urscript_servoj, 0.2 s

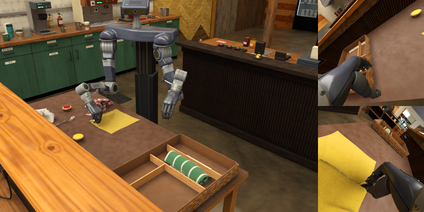R joints -19 21 25 86 28 -94 -71, 471 -94 34, 0 2 -100, 34 94 2, 0, tips 15 33 124, 24 46 124, 5 47 124, -10 41 57, -22 41 52. L joints 58 31 -24 105 38 -101 -26, 448 383 173, 0 0 -100, -98 18 0, 75, tips 16 -2 124, 21 -92 125, 4 -92 125, -12 -93 121, -28 -94 108. Torso joints 649. Base. Camera 1871 869 964, -84 -32 -44, -36 93 0
servoj([-0.3373, 0.3613, 0.4434, 1.5080, 0.4911, -1.6453, -1.2365]) # right
rq_move(255) # right
set_thumb([0.015, 0.033, 0.124]) # right
set_index([0.024, 0.046, 0.124]) # right
set_middle([0.005, 0.047, 0.124]) # right
set_ring([-0.010, 0.041, 0.057]) # right
set_little([-0.022, 0.041, 0.052]) # right
servoj([1.0153, 0.5464, -0.4223, 1.8344, 0.6600, -1.7565, -0.4508]) # left
rq_move(54) # left
set_thumb([0.016, -0.002, 0.124]) # left
set_index([0.021, -0.092, 0.125]) # left
set_middle([0.004, -0.092, 0.125]) # left
set_ring([-0.012, -0.093, 0.121]) # left
set_little([-0.028, -0.094, 0.108]) # left
set_torso([0.649])
set_base([0.000, 0.000, 0.0000])

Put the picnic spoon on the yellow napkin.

servoj([-0.3340, 0.3718, 0.4408, 1.5250, 0.4889, -1.6695, -1.2232]) # right
set_thumb([0.016, 0.044, 0.121]) # right
set_index([0.021, 0.039, 0.122]) # right
set_middle([0.005, 0.042, 0.122]) # right
set_ring([-0.011, 0.042, 0.056]) # right
set_little([-0.021, 0.041, 0.052]) # right
set_index([0.022, -0.093, 0.125]) # left
set_middle([0.004, -0.093, 0.125]) # left
set_base([0.000, 0.000, -0.0002])
